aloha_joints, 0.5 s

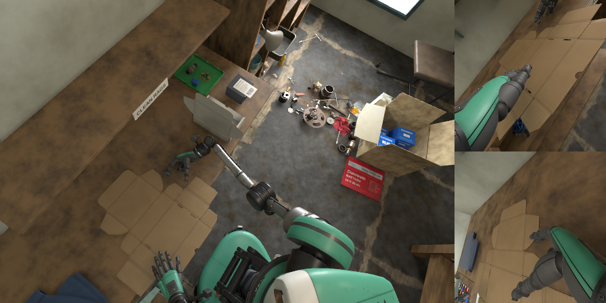R joints 45 12 13 45 63 -85 17, 598 -188 868, -25 95 -21, 86 12 -50, 96, tips 15 -12 123, 24 106 124, 6 106 125, -10 40 67, -22 39 60. L joints -15 29 -11 140 21 -69 4, 357 143 852, 8 -3 -100, -89 44 -9, 29, tips 57 -103 76, 26 -140 101, 4 -154 102, -17 -144 99, -39 -119 90. Torso joints 278. Base. Camera 352 21 1965, 10 -38 -92, -83 -54 13
[-0.256, 0.514, -0.183, 2.437, 0.372, -1.201, 0.075, 0.31, 0.057, -0.103, 0.076, 0.026, -0.140, 0.101, 0.004, -0.154, 0.102, -0.017, -0.144, 0.099, -0.039, -0.119, 0.090, 0.782, 0.211, 0.227, 0.793, 1.103, -1.491, 0.290, 1.00, 0.015, -0.012, 0.123, 0.024, 0.106, 0.124, 0.006, 0.106, 0.125, -0.010, 0.040, 0.067, -0.022, 0.039, 0.060, 0.278, 0.000, 0.000, 0.000]

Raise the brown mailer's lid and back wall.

[-0.601, 0.485, -0.336, 2.494, 0.089, -0.830, 0.049, 0.30, 0.056, -0.104, 0.075, 0.027, -0.143, 0.097, 0.004, -0.153, 0.102, -0.017, -0.145, 0.098, -0.040, -0.123, 0.085, 0.784, 0.211, 0.227, 0.788, 1.102, -1.490, 0.288, 1.00, 0.015, -0.012, 0.123, 0.024, 0.106, 0.125, 0.006, 0.106, 0.125, -0.010, 0.040, 0.067, -0.022, 0.039, 0.060, 0.278, 0.000, 0.000, 0.000]
